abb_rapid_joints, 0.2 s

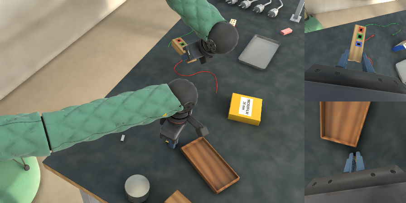R joints 83 -1 -90 50 85 -86 -126, 954 172 12, -3 0 -100, -4 -100 0, 7. L joints 105 34 -124 64 104 -111 -14, 888 445 128, -52 39 -77, 60 80 0, 36. Torso joints 583. Camera 1133 -367 811, -29 61 -74, 90 44 2
T_ROB_R: MoveAbsJ [83.4,-0.9,-89.7,50.3,85.5,-86.4,-126.2], vmax, fine, tool0;
T_ROB_R: g_MoveTo 7.3;
T_ROB_L: MoveAbsJ [105.0,33.9,-124.5,64.4,103.5,-111.4,-14.0], vmax, fine, tool0;
T_ROB_L: g_MoveTo 35.5;
Set_torso [583.4];

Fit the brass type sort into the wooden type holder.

T_ROB_R: MoveAbsJ [83.8,-0.5,-89.3,51.1,85.5,-86.9,-125.8], vmax, fine, tool0;
T_ROB_R: g_MoveTo 0.0;
T_ROB_L: MoveAbsJ [104.6,33.9,-123.7,64.0,105.6,-112.5,-10.6], vmax, fine, tool0;
T_ROB_L: g_MoveTo 0.0;
